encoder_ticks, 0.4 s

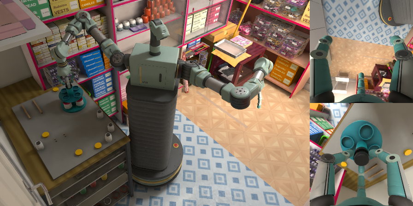R joints 55 136 -72 126 129 -81 40, 107 -559 202, 1 0 -100, 90 -43 1, 43, tips 0 -30 146, 25 15 146, -26 15 147. L joints 101 41 71 115 37 119 72, 49 607 244, 0 0 -100, 0 -100 0, 142, tips 0 82 147, 71 -41 147, -71 -41 147. Torso joints 358. Base. Camera 1243 195 1270, -70 -11 -70, -17 98 3
2670,3591,1226,3484,3516,1121,2506,43,0,-30,146,25,15,146,-26,15,147,3199,2511,2857,3356,2466,3406,2863,142,0,82,147,71,-41,147,-71,-41,147,358,0,0,2048

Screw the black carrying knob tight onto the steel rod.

2828,3555,1209,3480,3547,936,1940,43,0,-30,146,25,15,146,-26,15,147,3199,2511,2857,3356,2466,3406,2863,142,0,82,147,71,-41,147,-71,-41,147,358,0,0,2048
